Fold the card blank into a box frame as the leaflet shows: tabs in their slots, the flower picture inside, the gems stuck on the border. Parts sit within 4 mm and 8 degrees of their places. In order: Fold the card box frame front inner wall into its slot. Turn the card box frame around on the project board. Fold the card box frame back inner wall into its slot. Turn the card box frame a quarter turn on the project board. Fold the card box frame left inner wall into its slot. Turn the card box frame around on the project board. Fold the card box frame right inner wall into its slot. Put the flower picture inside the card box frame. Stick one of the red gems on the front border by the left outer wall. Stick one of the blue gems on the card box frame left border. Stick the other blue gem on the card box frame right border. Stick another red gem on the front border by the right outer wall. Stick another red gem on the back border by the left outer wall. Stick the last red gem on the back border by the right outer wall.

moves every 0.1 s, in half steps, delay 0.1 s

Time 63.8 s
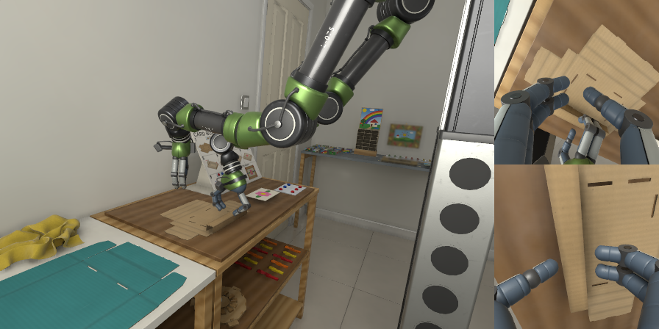C512 R491591473486599508414484549039t500472629i512528631m488528631e563500479 L452566468500600500501500600016t500517645i512483647m488484647e526509406

R506496499
hold
hold
hold
R500516500
R497532501
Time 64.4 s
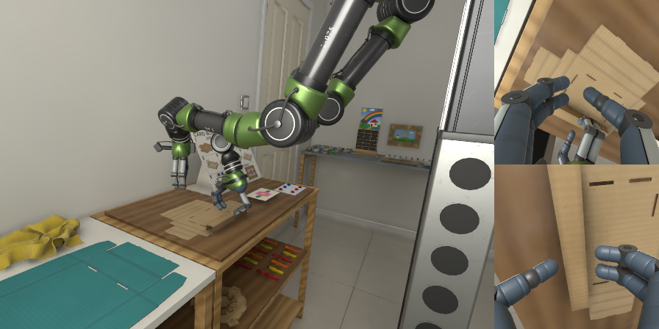C512 R491591473486599508414484549039t500472629i512528631m488528631e564501479 L452566469500600500501500600016t500517645i512483647m488484647e526509406

R497540501
R499536502
R503524502t500502499i500498499m500498499
R504512500t500503501i500496500m500496500
Rt500510501i500490500m500490500
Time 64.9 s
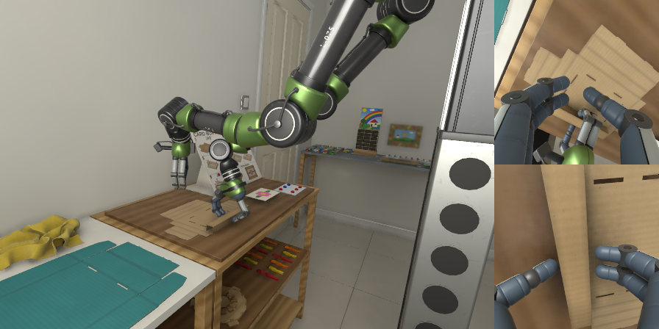C512 R491598473487599508414485549038t500472629i512527631m488527631e558496479 L452566469500600500501500600016t500517645i512483647m488484647e526509406

Rt500504499i500496499m500496499
Rt500502500i500497500m500498500
Rt500503498i500498499m500498499
Rt500510496i500493498m500493498 L502498501
Rt500515492i500489495m500489495
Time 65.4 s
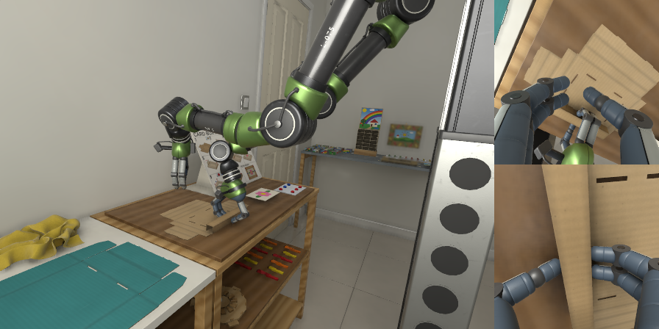C512 R491598473486599508414484549027t500478629i512521631m488522630e558496479 L452566469500600500501500600016t500517645i512483647m488484647e526509406

Rt500516491i500487494m500487494
R503496502
R503486502t500514493i500488495m500488495
R503472499t500513493
R500460496502500504500i500489495
